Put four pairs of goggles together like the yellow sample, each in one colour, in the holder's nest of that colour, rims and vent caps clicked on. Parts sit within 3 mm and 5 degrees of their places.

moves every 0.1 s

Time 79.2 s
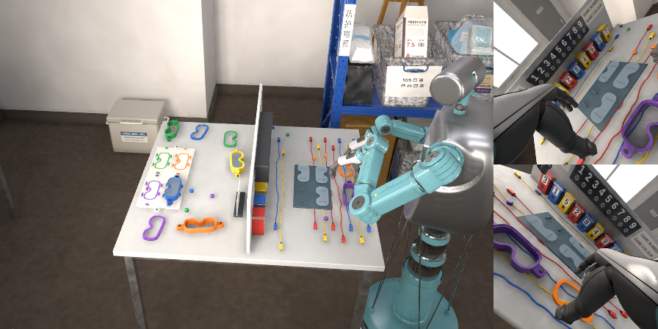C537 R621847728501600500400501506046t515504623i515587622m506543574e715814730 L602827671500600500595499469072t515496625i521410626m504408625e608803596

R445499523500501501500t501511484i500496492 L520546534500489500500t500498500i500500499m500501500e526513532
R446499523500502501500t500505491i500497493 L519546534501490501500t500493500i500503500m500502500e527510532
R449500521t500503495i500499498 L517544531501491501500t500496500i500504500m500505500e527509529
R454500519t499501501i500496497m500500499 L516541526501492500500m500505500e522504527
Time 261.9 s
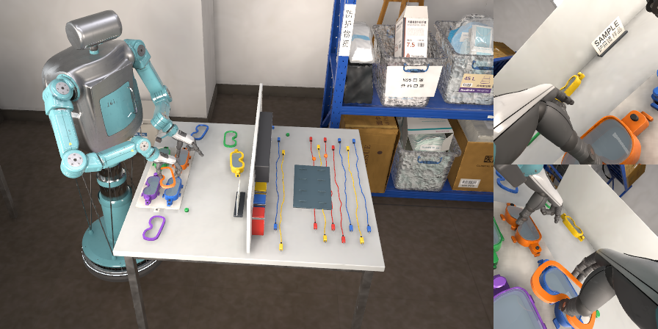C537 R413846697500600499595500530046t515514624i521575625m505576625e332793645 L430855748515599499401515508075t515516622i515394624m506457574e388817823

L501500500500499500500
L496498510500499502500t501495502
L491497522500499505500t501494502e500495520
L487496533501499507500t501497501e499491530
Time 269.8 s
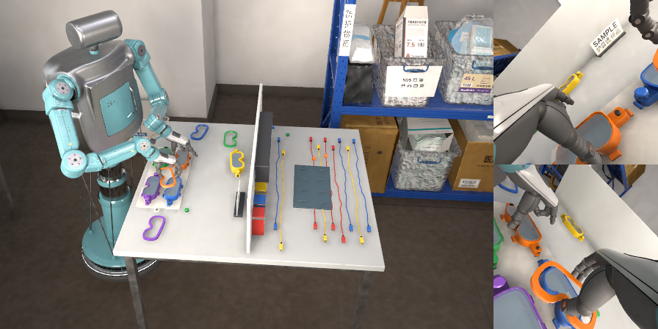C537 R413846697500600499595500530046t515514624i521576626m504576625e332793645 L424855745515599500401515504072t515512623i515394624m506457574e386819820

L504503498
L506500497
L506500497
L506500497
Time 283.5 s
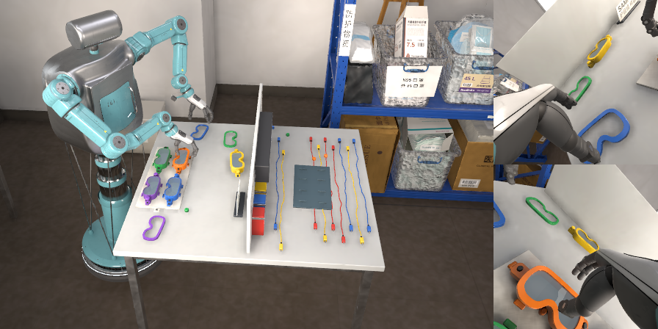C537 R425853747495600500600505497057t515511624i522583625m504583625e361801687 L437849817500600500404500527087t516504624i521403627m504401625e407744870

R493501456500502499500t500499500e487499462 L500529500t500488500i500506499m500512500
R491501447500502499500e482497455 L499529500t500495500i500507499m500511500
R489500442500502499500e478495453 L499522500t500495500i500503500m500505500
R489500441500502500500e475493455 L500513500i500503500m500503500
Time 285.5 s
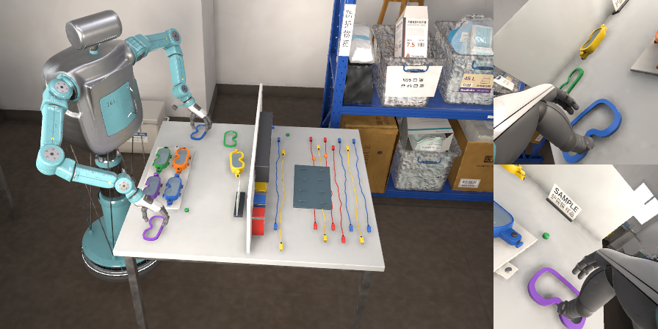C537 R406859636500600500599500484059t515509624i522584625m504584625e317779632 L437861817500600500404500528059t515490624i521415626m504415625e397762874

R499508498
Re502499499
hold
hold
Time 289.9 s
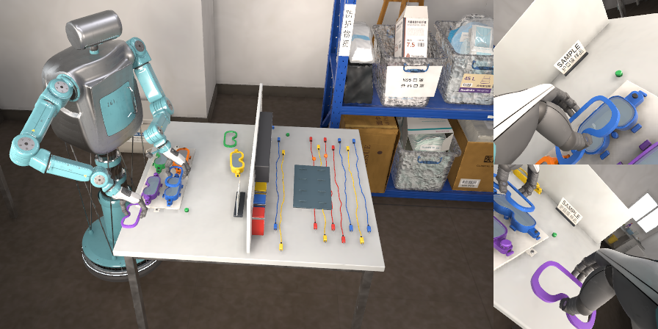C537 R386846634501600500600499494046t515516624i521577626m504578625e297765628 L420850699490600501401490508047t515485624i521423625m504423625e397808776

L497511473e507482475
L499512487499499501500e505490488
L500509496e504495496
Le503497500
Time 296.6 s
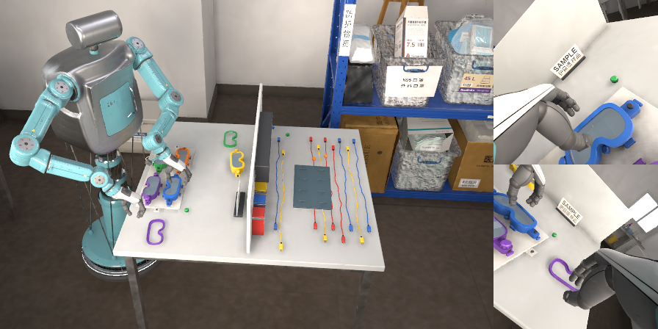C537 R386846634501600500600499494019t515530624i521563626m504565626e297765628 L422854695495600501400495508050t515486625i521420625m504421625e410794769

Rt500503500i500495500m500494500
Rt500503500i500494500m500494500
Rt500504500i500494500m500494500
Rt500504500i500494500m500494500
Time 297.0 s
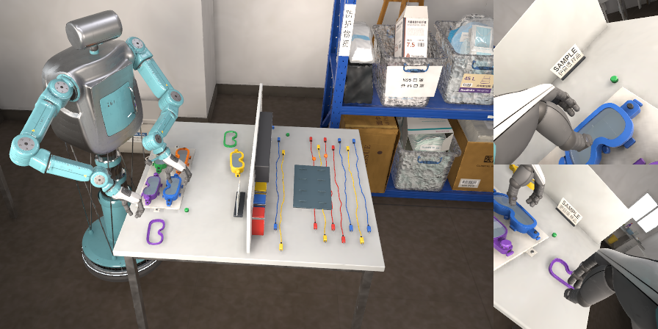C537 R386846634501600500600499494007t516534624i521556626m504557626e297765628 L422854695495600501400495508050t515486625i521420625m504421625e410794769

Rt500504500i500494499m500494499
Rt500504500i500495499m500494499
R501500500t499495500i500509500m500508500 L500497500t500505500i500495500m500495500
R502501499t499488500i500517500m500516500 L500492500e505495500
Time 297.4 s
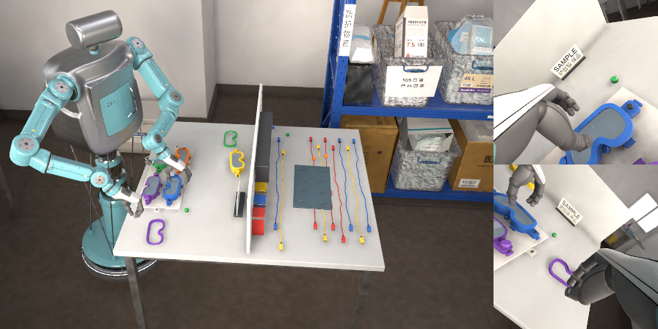C537 R386846634501600500600499494007t515534624i521557625m504557625e297765628 L422853695495600500400495508055t515488625i521418625m504418625e410794769

R509504495500498500500t500483500i500521500m500519500 L500488500e508491499
R519508488500497500500t500482500i500519500m500519500 L501487500e508490499
R527510484500495500500t500482500i500518500m500518500 L500487500e507492499
R530511482500495500500t500482500i500517500m500518500 L500486500e506493499
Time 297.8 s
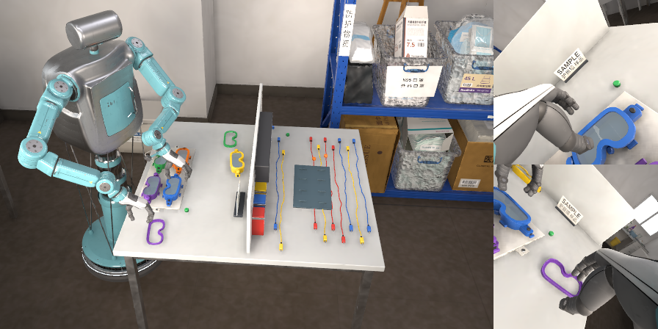C537 R394850629500600501600500499054t515512625i521582625m504582625e304768628 L422847695495600500400495508059t515490625i521416625m504416625e413791769

R530511481500495500500t500485500i500514500m500514500 L500487500e505493499
R530512481499495500500m500509500 L500486500e506492499
R525516484499495500500i500504500 L500490500e505493499
R516522490 L500495500
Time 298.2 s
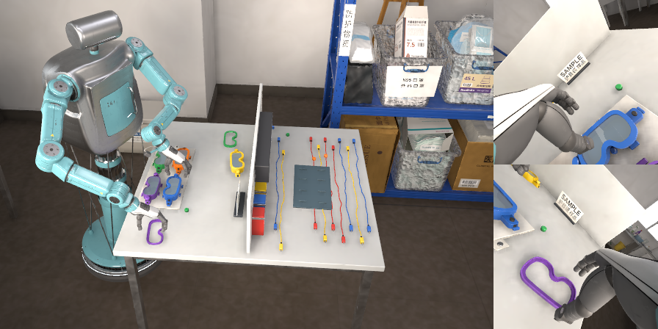C537 R405856622500600500600500506077t515500625i521593625m504593625e318773630 L422842695495600500400495508059t515490625i521416625m504416625e415788768

R508521495
R503514498
R501506499
R500502500500499500500
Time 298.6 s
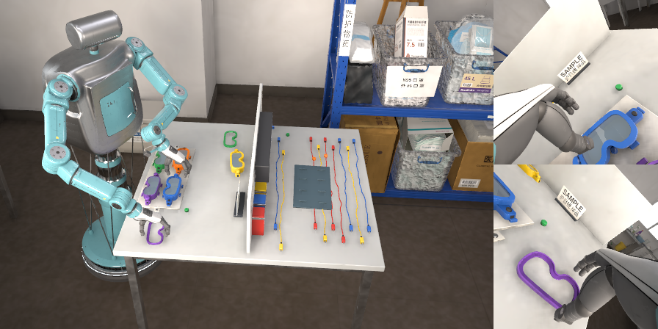C537 R407861621500600500600500506078t515500625i521593626m504593625e322778632 L422842695495600501400495508059t515490625i521416625m504416625e415787768

hold
hold
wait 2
R499503499
R499506498
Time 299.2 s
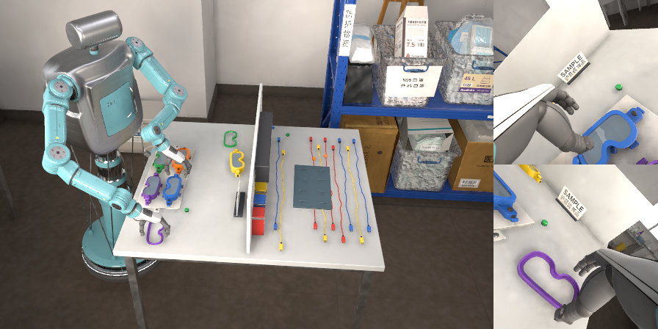C537 R407861621500600500600500507078t515500625i521593626m504593625e322778633 L422842695495600501400495508059t515490625i521416625m504416625e415787768

R500509499
R500510500t500502500i500498500m500497500
R500509500t500504500i500496500m500495500
R500507500t500504500i500495500m500495500
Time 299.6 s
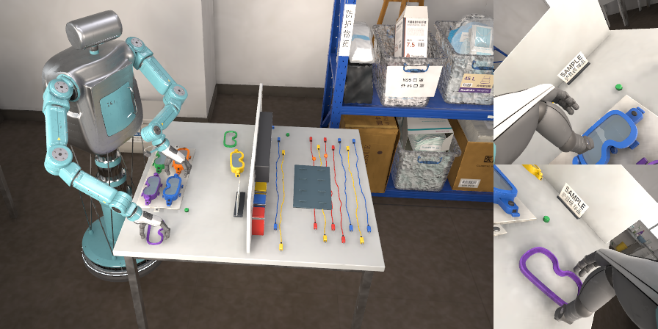C537 R406865621500600500600500507074t515502625i521591625m504591625e323781634 L422842695495600501400495508059t515490625i521416625m504416625e415787768

R500504500t500504500i500495500m500495500
Rt500504500i500495500m500495500
Rt500504500i500495500m500495500
Rt500499500i500501500m500495500
Rt500503500i500499500m500499500
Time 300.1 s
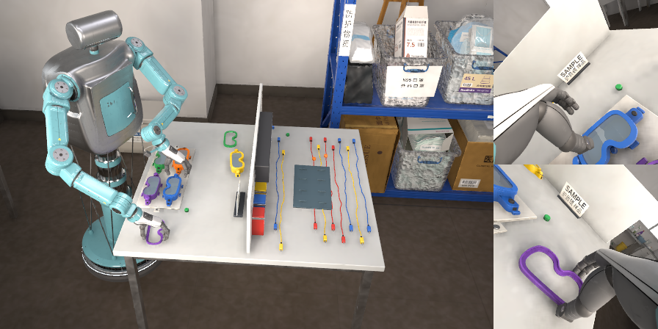C537 R407866621500600500600500507066t515504624i521587625m504585625e324781634 L422842695495600501400495508059t515490625i521416625m504416625e415787768

Rt500508500i500496500m500499500
Rt500513500i500493500m500498500
Rt500511500
Rt501511500i500492500m500495500
hold
R500499500 L501499500500500501500
R500489500 L504498502497499505500
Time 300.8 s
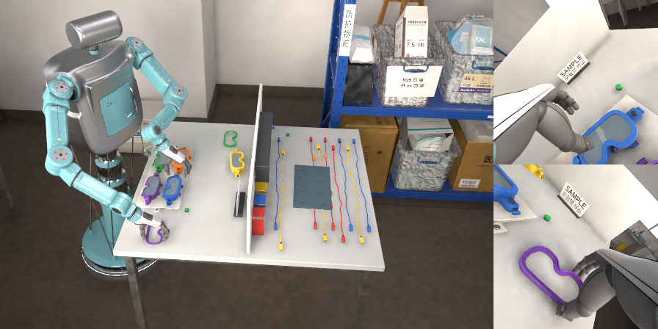C537 R406865621500600500600500507064t515506625i521585626m504585626e323781634 L422842695494600500400494508059t515490625i521416625m504416625e415787768

R500473500 L508495504493497512500
R501461502500499499500 L513493507489495519500
R502457506500498496500 L515491508487494523500
R504462514502494490500 L516491509486494524500
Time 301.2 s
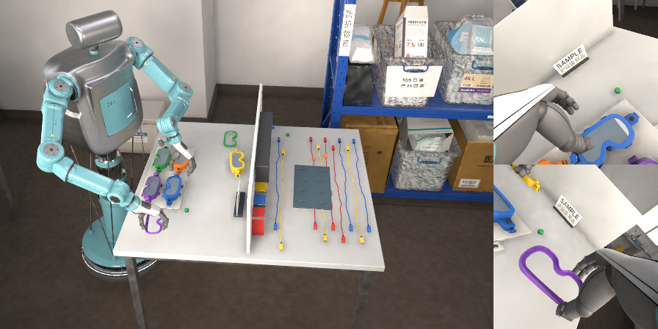C537 R407850623504600500600496509064t515506625i521585626m504585626e318774630 L426839697468593484405468504059t515490625i521416625m504416625e420789778

R506471524504489483500 L516492509485494524500
R507478531506486478500 L516492509485494524500e508505530
R508481533506485476500 L516492508485494525500
R508482533506485475500 L516493508486494525500
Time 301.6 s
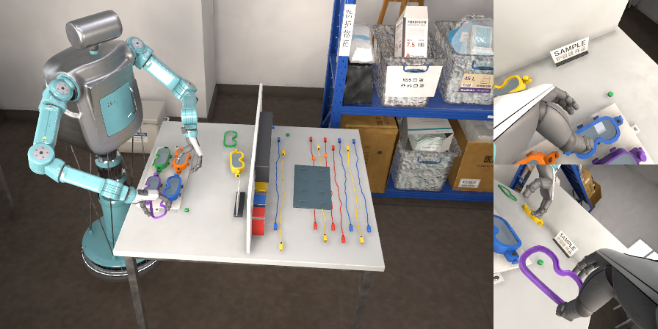C537 R411840636533594511590465527064t515506625i521585626m504585626e309777631 L432835700441571462422438506059t515490625i521416625m504416625e424791790

R508482533505485474500 L515494508486494525500
R509482533506485474500 L514493508485494524500
R509483533506486475500 L514493509485494525500
R509484532506486475500 L514494508486494525500
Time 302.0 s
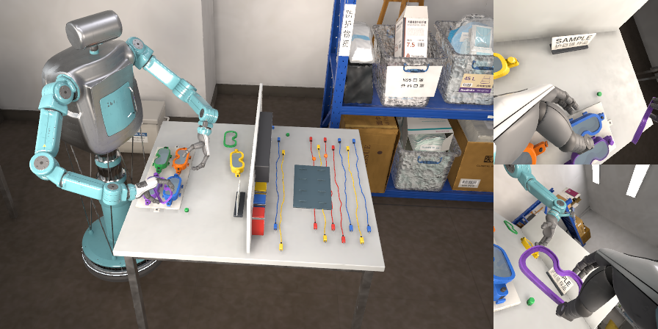C537 R416832650560575528564434539064t515506625i521585626m504585626e306792639 L437830703425536445447416516059t515490625i521416625m504416625e423795797

R510484532505485475500e516537532 L513495508486494525500
R510484532505485475500e524534533 L512495507486494524500
R510485533505485475500 L511495507486494524500
R511484533506485475500e535520529 L503493499488495521500
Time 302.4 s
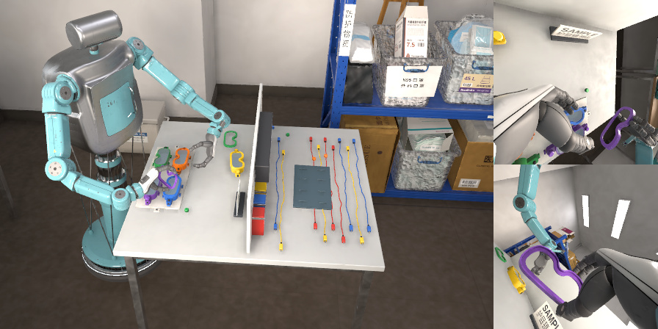C537 R420824664575547547527414543064t515506625i521585626m504585626e315805652 L442827705425498434476408531059t515490625i521416625m504416625e420797796

R512484533506485476500e541513527 L490493488491496514500
R511485532505486477500 L478493479495498508500
R510485529504487478500 L472493474
R508489522503490483500 L475495477
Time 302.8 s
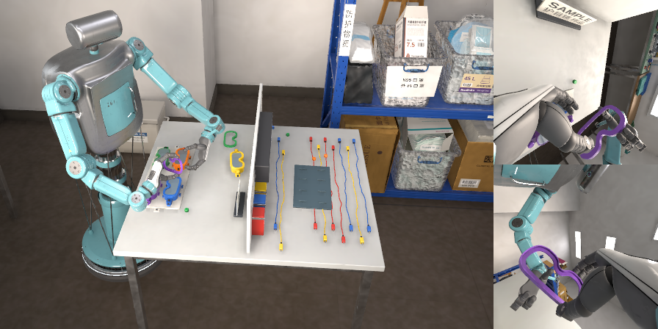C537 R425816677575519564490408538064t515506625i521585626m504585626e332808662 L433823696427485433485408536059t515490625i521416625m504416625e416801793

R505494513502494491500e523497511 L486498487
R502498505501497497500e510500507 L495500495
Re503500503
hold
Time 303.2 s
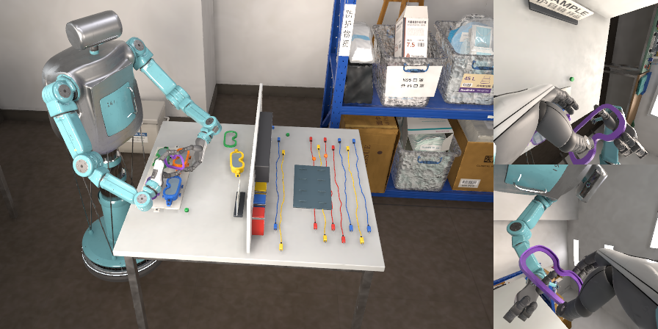C537 R426815679573514567484408537064t515506625i521585626m504585626e338808665 L431823694427486433485408536059t515490625i521416625m504416625e415802792

hold
hold
Rt499512500
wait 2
L493499496501499500500
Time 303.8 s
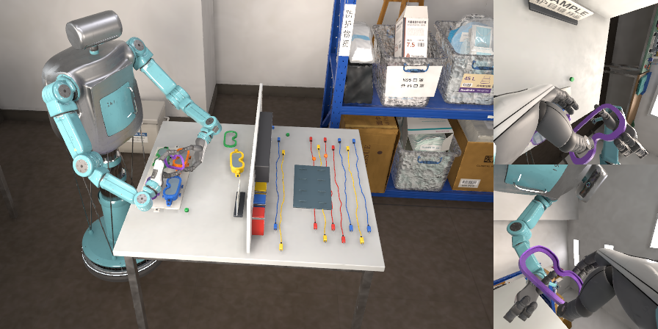C537 R426815679573514567484408537064t514506625i521585626m504585626e338808665 L431823694427486433485408536059t515490625i521416625m504416625e415802792

L487498491
L486498489
Rt502512500 L488498489
L490499491501500501500
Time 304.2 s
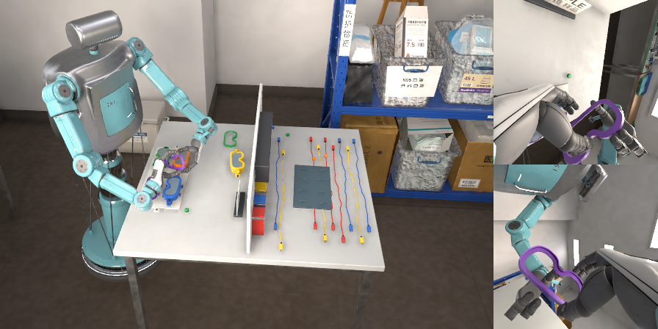C537 R426815679573514567484408537064t514506625i521585626m504585626e338808665 L426822690428486432485408535059t515490625i521416625m504416625e413803791

L492498492
L494498494500500500500
L496499496
hold
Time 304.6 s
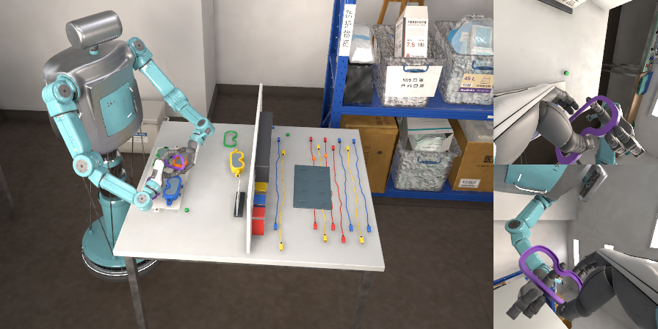C537 R426815679573514567484408537064t515506625i521585626m504585626e338808665 L423822688428486432485407535059t515490625i521416625m504416625e412803790

hold
L500500500t500497500i500503500m500503500
Lt500494500i500505500m500505500
Li500505500m500505500
Lt500496500i500505500m500505500
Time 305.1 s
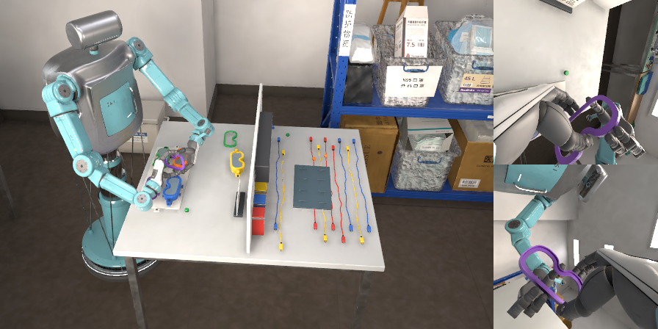C537 R426815679573514567484408537064t515506625i521585626m504585626e338808665 L423822687428486432485407535051t515486625i521420625m504420625e412803790

Lt500496500i500505500m500505500
Lt500501500i500501500m500501500
Lt500496500i500502500
Lt500491498i500504499m500501499
Lt501489498i500506499m500503499
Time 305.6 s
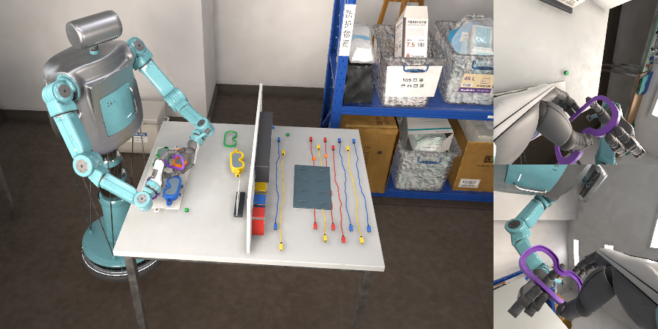C537 R426815679573514567484408537064t516506625i521585626m504585626e338808665 L423822687428486432485407535048t515485625i521422625m504421625e412803790

hold
Lt500490499i500508499m500505499
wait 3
Rt500506500i500497500m500498500
Rt500501500i500500501m500499500
Rt500499500i500501500m500501500
Rt500498500i500501500m500502500
Rt500498500i500502500m500502500
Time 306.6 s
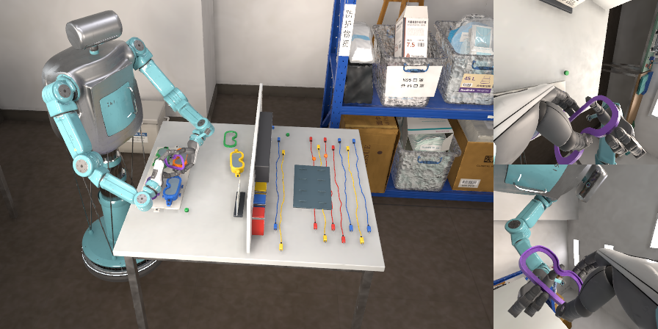C537 R426815679573514567484408537067t515504625i521587626m504587626e338808665 L423822688428486432485407535047t515484624i521423625m504422625e412803790

Rt500497500i500503500m500503500
Rt500496500i500505500m500506500
Rt500497500
hold
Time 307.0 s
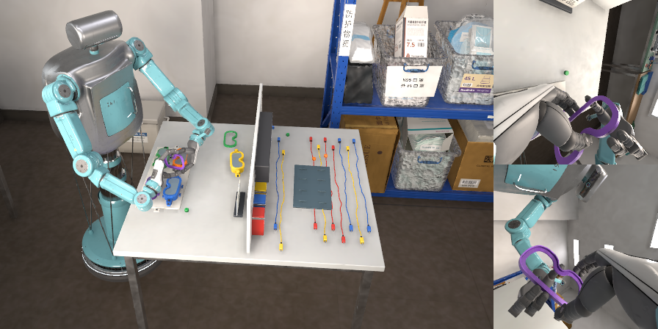C537 R426815679573514567484408537076t515501625i522592626m504592626e338808665 L423822687428486432485407535047t515484624i521423625m504422625e412803790

hold
R499500500
R498500499i500501500
R491499492
R479496481
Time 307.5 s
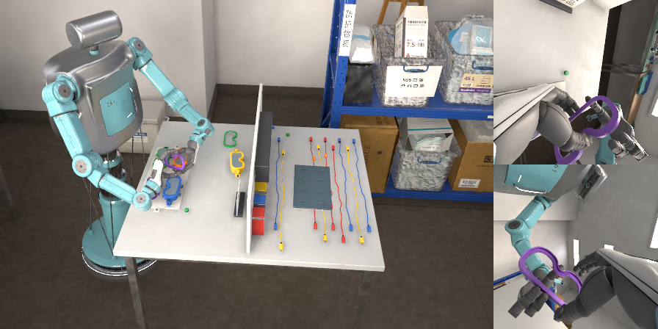C537 R424815678573514567484408537078t515500625i522593626m504593626e337808664 L423822688428486432485407535047t515484624i521423625m504422625e412803790

R469495472499501501500
R464496469499502503500 L499500500501500499500
R464501473497504509500 L496501501503501495500
R468508481494508517500e444500485 L492502502507503488500
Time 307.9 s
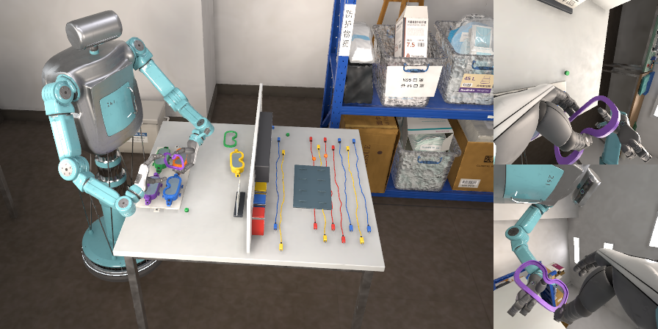C537 R411814666574520564491409539078t515500625i522593626m504593626e322809659 L422822688427490433483407533047t515484624i521423625m504422625e413803790

R472514488492511523500e437495486 L488503503511505481500
R473516492491512526500 L485503504513506477500
R474517492491513527500 L484504505514506476500e513487503
R475517492491513527500 L483503504515506476500e513486498
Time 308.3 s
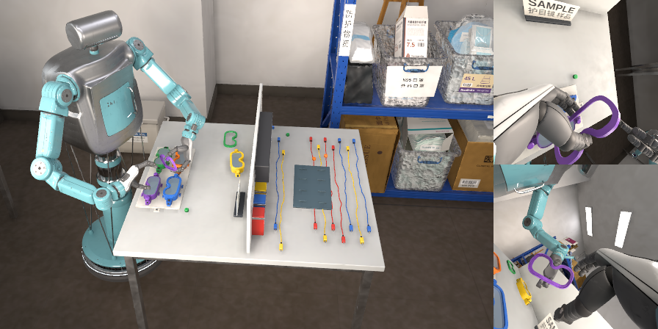C537 R399822661570554547530418549078t515500625i522593626m504593626e297805653 L416825689424524439457412519047t515485624i521423625m504422625e417800792

R475518492491513526500 L482504504515506476500
R476519492491513526500 L482504503515507476500
R476518492491513527500 L482504503514507476500
R477519492490513527500 L482505503514506476500
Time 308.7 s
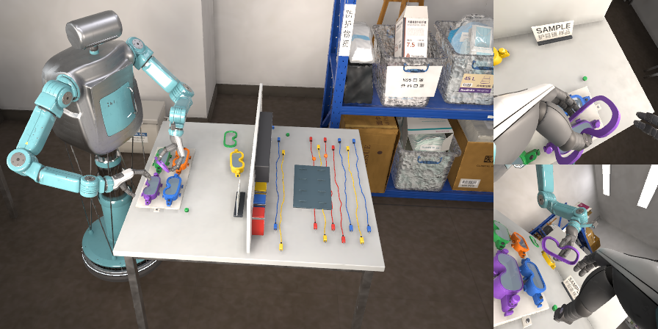C537 R388831657550582526567444549078t515500625i522593626m504593626e282789644 L409828692434560455430429507047t515485624i521423625m504422625e420795788

R478519492490512526500 L481505503514506477500
R479518492492512525500 L483504502514506478500
R479517491492512524500 L483505502514506478500
R480517491492512523500 L481506503514506478500e492487469
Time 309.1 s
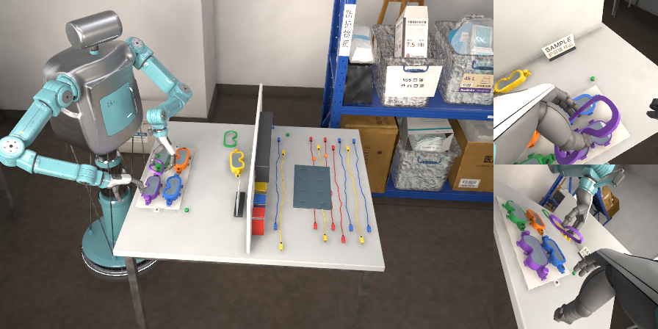C537 R378839653520598508589479541078t515500625i522593626m504593626e282770634 L403831694456586474411455502047t515485624i521423625m504422625e419790777

R483515492493511521500 L479507503514506477500e492481466
R490510494495508513500 L480508502514506477500e488480464
R496504497498504506500 L484513502513506479500e481490469
L489526502509504486500e479506482
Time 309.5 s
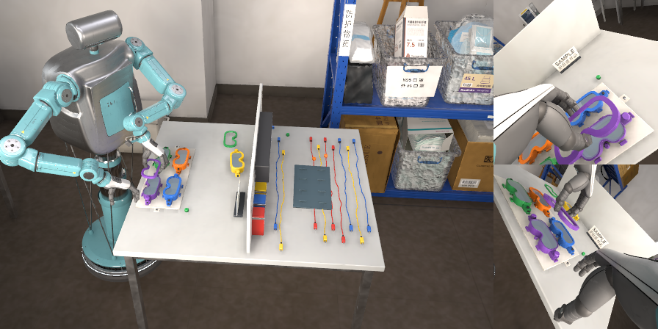C537 R372844651500600500595500531078t515500625i522593626m504593626e283770633 L396835695485599495401485504047t515485624i521423625m504422625e414784763

L494538501504502493500e481517495
L498543501e482525503
L499539500t502489499i500506500e482526507
L499525500500500500500e488517505
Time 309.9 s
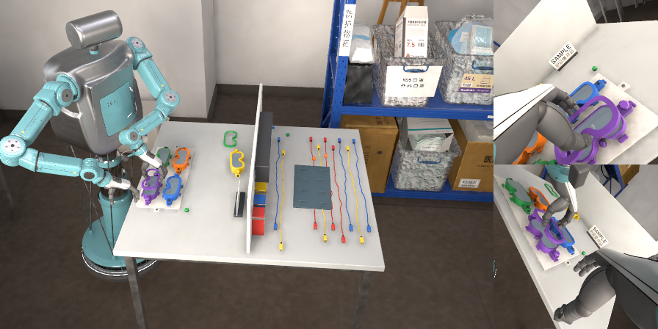C537 R372844651500600500595500531078t515500625i522593626m504593626e283770633 L395852696491600499401491505047t515484624i521423625m504422625e406793763

L500510500e495507502
L500503500
L500503500
hold
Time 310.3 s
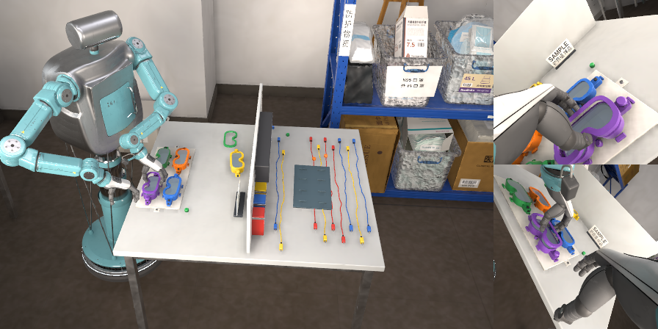C537 R372844651500600500595500531078t515500625i522593626m504593626e283770633 L395855696491600499401491506047t516484624i521422626m504422625e404795764

hold
hold
Lt499490499i499507499
hold
hold
